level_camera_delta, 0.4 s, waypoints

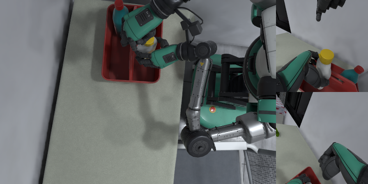R -11 643 220, -16 97 -19, -88 -23 -42, 0, tips 21 44 80, 18 46 124, 6 44 74, -10 40 66, -22 38 60. L 35 798 279, -44 69 58, 78 -3 62, 72, tips 13 -6 125, 21 -92 125, 3 -93 126, -13 -85 122, -27 -88 109. Camera 1098, 0 99 14, 100 0 0

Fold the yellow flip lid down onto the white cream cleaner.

R501499499500500500500t500500500i499501500m500500500r500499500l500500500 L501501506500498500485t505455490i500526499m501516499r500504500l500500500
